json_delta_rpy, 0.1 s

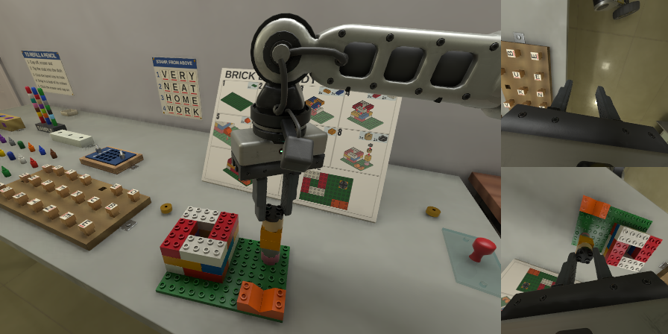R 391 -34 116, 1 0 -100, -30 95 0, 31. L 339 379 123, 0 0 -100, -87 50 0, 44. Base. Head 0 30. Camera 129 0 337, 87 0 -50, 0 -100 0

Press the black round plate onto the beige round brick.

{"right": {"position": {"x": 0.1, "y": 0.0, "z": 2.7}, "grip": 0.18}}
